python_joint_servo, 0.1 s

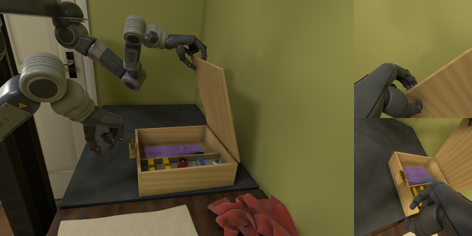R joints 74 37 -61 118 70 -101 -36, 373 -222 174, 0 0 -100, 50 86 0, 10, tips 15 29 124, 15 65 125, 7 43 74, -10 41 66, -22 39 60. L joints 4 58 -47 99 -21 -97 50, 605 79 364, 59 18 -79, -76 -23 -61, 24, tips 15 -27 124, 24 -66 125, 6 -66 125, -10 -40 66, -21 -39 59. Torso joints 564. Base. Camera 581 -658 469, -5 91 -40, 100 8 5
right.servo_j([1.295, 0.654, -1.057, 2.054, 1.230, -1.770, -0.636])
right.gripper.move(0.010)
right.move_thumb(0.015, 0.029, 0.124)
right.move_index(0.015, 0.065, 0.125)
right.move_middle(0.007, 0.043, 0.074)
right.move_ring(-0.010, 0.041, 0.066)
right.move_little(-0.022, 0.039, 0.060)
left.servo_j([0.071, 1.017, -0.826, 1.720, -0.359, -1.687, 0.870])
left.gripper.move(0.024)
left.move_thumb(0.015, -0.027, 0.124)
left.move_index(0.024, -0.066, 0.125)
left.move_middle(0.006, -0.066, 0.125)
left.move_ring(-0.010, -0.040, 0.066)
left.move_little(-0.021, -0.039, 0.059)
torso.move(0.564)
base.move(0.000, 0.000, 0.000)

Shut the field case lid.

right.move_middle(0.007, 0.043, 0.073)
right.move_little(-0.021, 0.039, 0.060)
left.servo_j([0.065, 0.988, -0.851, 1.763, -0.396, -1.713, 0.879])
left.move_ring(-0.010, -0.040, 0.067)
left.move_little(-0.022, -0.039, 0.059)
